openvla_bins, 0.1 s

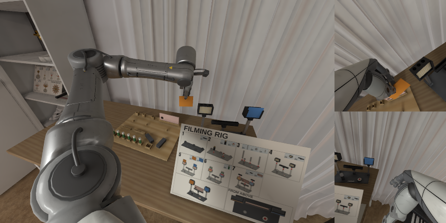R 532 108 317, -26 73 64, 56 -42 71, 104, tips 9 -10 133, 25 112 135, 7 113 135, -11 113 131. L 100 -84 685, -5 83 56, -23 54 -81, 0, tips 17 -43 134, 26 -58 135, 6 -56 135, -11 -46 60. Base. Head 46 33. Camera 586, 0 -84 -55

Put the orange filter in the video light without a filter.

128 128 128 128 128 128 255 128 128 128 128 128 128 128 128 128 128 128 128 146 123 124 127 127 126 0 128 128 128 128 128 128 128 128 128 128 128 128 128 128 128 128 128
